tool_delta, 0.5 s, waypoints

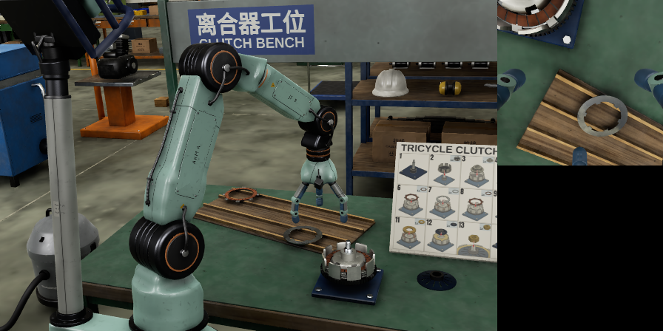R 142 637 1361, -1 100 -1, -81 0 59, 122, tips 0 -69 147, 60 34 147, -60 34 147. Base. Camera 772, -2 34 94, 100 7 0

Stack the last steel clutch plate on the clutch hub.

R435593583500500503501t500500500i500500500m500500500 B500500500
